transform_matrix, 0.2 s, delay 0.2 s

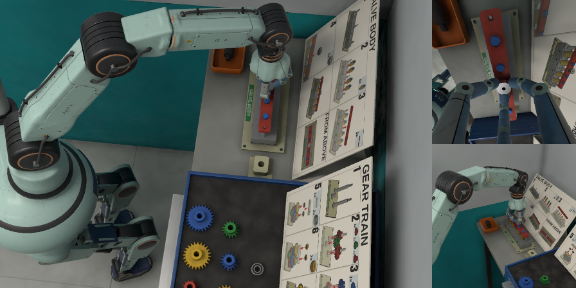R 544 -81 109, 0 -1 -100, 35 -94 1, 19, tips 0 -18 145, 15 8 146, -15 9 146. Base. Camera 170 -748 1458, 13 39 -91, 92 -40 -4
matrix: 0.938 0.346 0.005 0.544 0.346 -0.938 -0.009 -0.081 0.001 0.010 -1.000 0.109; gripper: 0.019; thumb: 0.000 -0.018 0.145; index: 0.015 0.008 0.146; middle: -0.015 0.009 0.146
base: 0.000 0.000 0.000

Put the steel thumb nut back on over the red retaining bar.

matrix: 0.855 -0.518 0.002 0.543 -0.518 -0.855 -0.004 -0.082 0.004 0.002 -1.000 0.108; gripper: 0.005; thumb: 0.000 -0.007 0.140; index: -0.002 0.000 0.137; middle: 0.000 -0.001 0.138
